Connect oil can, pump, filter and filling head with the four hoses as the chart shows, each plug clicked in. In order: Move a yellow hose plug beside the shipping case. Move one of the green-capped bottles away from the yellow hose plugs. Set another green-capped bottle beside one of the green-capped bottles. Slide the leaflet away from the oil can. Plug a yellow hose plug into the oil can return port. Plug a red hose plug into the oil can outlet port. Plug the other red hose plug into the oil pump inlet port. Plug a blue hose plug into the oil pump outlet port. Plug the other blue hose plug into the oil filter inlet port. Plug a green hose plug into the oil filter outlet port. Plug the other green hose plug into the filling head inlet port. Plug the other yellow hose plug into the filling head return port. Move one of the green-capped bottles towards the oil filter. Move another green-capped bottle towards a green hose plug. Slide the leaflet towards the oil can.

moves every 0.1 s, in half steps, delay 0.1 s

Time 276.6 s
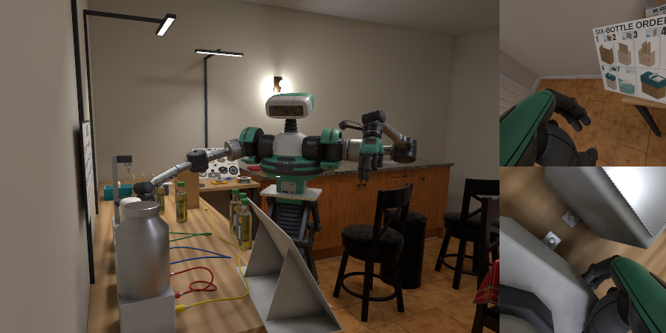C509 R409623563544569443479570569037t513518624i524570625m506571625r490541563l478539559e440552642 L600548523499600500536500593031t515476624i524430626m506430626r490460566l479461560e667533598

R495476526t503512499i500497500m500498500r500499501l501500499
R508462530t501512498m500498499r500500499
R528456526t500510498i500497499m500497499l501501498
R547452520t499497500i500502500m500500501r500500501l500500501
R550458514t499494501m500501501
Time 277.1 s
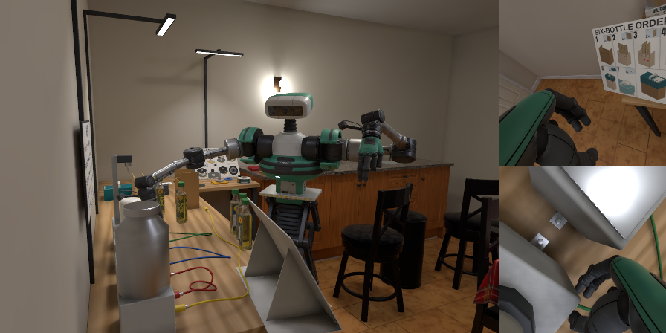C509 R412615568544569443480569569022t516530623i524567625m506568624r490541564l479539558e433547655 L599548523500600500536500593031t515476624i524430626m506430626r490460566l479461560e667533598

R533474506
R511490503r500500501
hold
hold
hold
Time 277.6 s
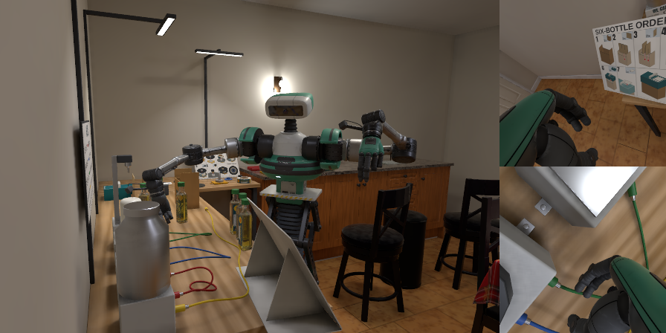C509 R417611570545569444480569569031t515524624i524570625m506570625r490540566l479539560e432546658 L599548523500600500536500593031t515476624i524430626m506430626r490460566l479461560e667533598

hold
hold
hold
hold
R500462503500498500500 L496510504501488501500
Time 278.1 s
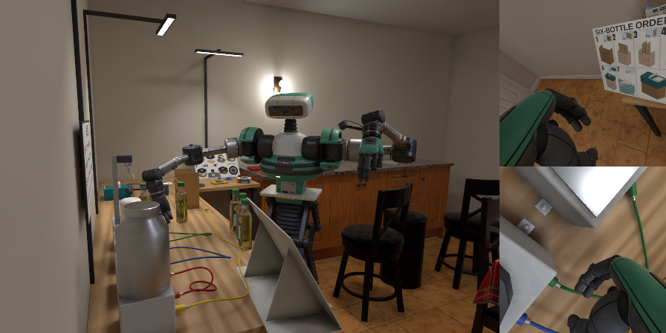C509 R418611570545569444480569569031t515524624i524570625m506570625r490540566l479539560e432546658 L599548523500600500536500593031t515476624i524430626m506430626r490460566l479461560e667533598

R500424503501494501500 L493520507501474501500
R499400504503488503500 L493522507503468503500
R500404506506482503500 L494514506503468503500
R500408508507474504500 L494510503504468504500
R500414508507468507500 L494508503504468504500
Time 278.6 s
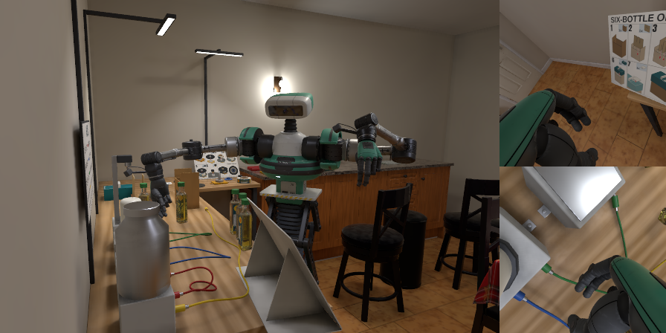C509 R418587572551573454467566568031t515524624i524570625m506570625r490540566l479539560e431539657 L598553525496600502509498600031t515476624i524430626m506430626r490460566l479461560e666533597

R502422510509464508500 L496508504504468504500
R502432510510464510500 L496508504503468503500
R503440511509464511500 L499510504503468503500
R503448511507462510500 L499512504504470501500
R503454511506462511500 L499508504504480501500
